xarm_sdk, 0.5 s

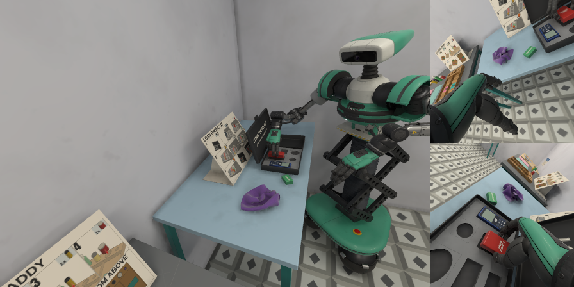R 503 -125 58, 0 0 -100, 70 71 0, 34, tips 15 20 124, 24 69 125, 6 69 125, -10 43 56, -22 41 51. L 449 296 134, 0 1 -100, -91 41 0, 96, tips 15 12 123, 21 -106 124, 4 -106 125, -13 -107 122, -28 -104 102. Base. Camera 1069 761 669, -21 -87 -44, -94 29 -15
right.set_servo_cartesian([502.9, -125.1, 58.4, 179.9, -0.2, 135.5])
right.set_gripper_position(305)
right.move_thumb(15.2, 19.7, 124.5)
right.move_index(24.0, 69.0, 125.3)
right.move_middle(6.1, 69.2, 125.4)
right.move_ring(-10.1, 43.3, 55.7)
right.move_little(-21.8, 41.5, 51.1)
left.set_servo_cartesian([449.0, 296.2, 134.0, 179.7, 0.5, -114.2])
left.set_gripper_position(850)
left.move_thumb(15.0, 12.0, 123.1)
left.move_index(21.1, -105.7, 124.2)
left.move_middle(4.0, -106.2, 125.3)
left.move_ring(-12.5, -106.9, 121.6)
left.move_little(-28.1, -104.4, 102.2)
base.move(0.0, 0.0, 0.0)

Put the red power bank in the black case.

right.set_servo_cartesian([502.1, -123.2, 52.3, 179.9, -0.2, 135.7])
right.set_gripper_position(172)
right.move_thumb(17.4, 45.4, 117.8)
right.move_index(22.2, 56.4, 121.8)
right.move_middle(5.6, 57.2, 121.3)
right.move_ring(-10.0, 42.9, 55.7)
right.move_little(-21.4, 41.4, 51.1)
left.set_servo_cartesian([448.9, 296.1, 134.1, 179.8, 0.5, -114.2])
base.move(0.1, -0.1, 0.0)
